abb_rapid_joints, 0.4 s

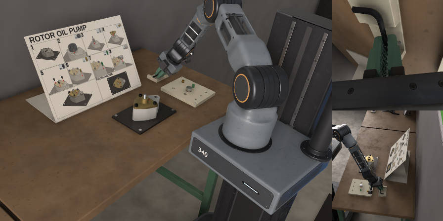R joints 114 60 80 54 24 12, -127 -578 30, 15 -49 -86, -9 86 -51, 5. Torso joints 591. Base. Camera 832 405 737, -61 -58 -55, -74 66 11
MoveAbsJ [113.9,60.3,80.4,53.9,24.4,11.6], vmax, fine, tool0;
g_MoveTo 5.4;
Set_torso [591.4];
Set_base [0.0,0.0,0.0];

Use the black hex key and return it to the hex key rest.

MoveAbsJ [113.5,60.7,80.6,54.0,22.7,8.2], vmax, fine, tool0;
g_MoveTo 0.3;
Set_base [-0.1,0.0,0.0];
